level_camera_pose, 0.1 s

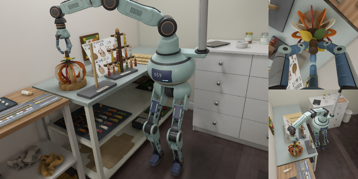R -482 269 1341, 1 100 1, -86 1 52, 29, tips 0 -23 147, 19 11 147, -20 11 146. Base. Camera 1283, -3 40 92, 100 7 0
R379567585501600501414501552029t500500500i500500500m500500500 B500500500

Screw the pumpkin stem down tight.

R379567585501600500400501509029
